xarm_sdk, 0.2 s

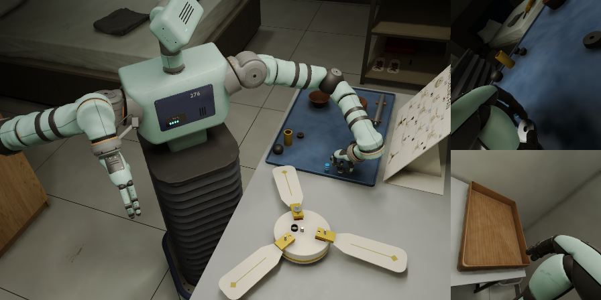R 470 -239 1232, 0 0 -100, 100 0 0, 81, tips 13 -10 103, 18 89 104, 3 90 105. L 292 466 832, 0 0 -100, 91 42 0, 11, tips 14 -22 91, 14 -55 92, 5 -37 56. Base. Camera 1167 -215 1938, -71 21 -67, 37 92 -10
right.set_servo_cartesian([470.4, -239.3, 1231.5, 179.9, 0.1, 90.0])
right.set_gripper_position(850)
right.move_thumb(12.6, -10.3, 103.3)
right.move_index(17.8, 89.0, 104.3)
right.move_middle(3.4, 89.6, 105.3)
left.set_servo_cartesian([292.3, 465.6, 832.4, 180.0, 0.1, 115.1])
left.set_gripper_position(114)
left.move_thumb(14.3, -22.3, 90.8)
left.move_index(14.4, -54.8, 92.0)
left.move_middle(5.5, -36.7, 56.0)
base.move(0.0, 0.0, 0.0)

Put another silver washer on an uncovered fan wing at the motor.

right.set_servo_cartesian([470.6, -239.2, 1231.4, 179.8, 0.0, 90.0])
left.set_servo_cartesian([292.7, 465.3, 837.8, 180.1, 0.2, 115.1])
left.set_gripper_position(0)
left.move_thumb(14.5, -25.4, 89.6)
left.move_index(14.6, -51.7, 90.2)
left.move_middle(5.5, -36.7, 55.8)
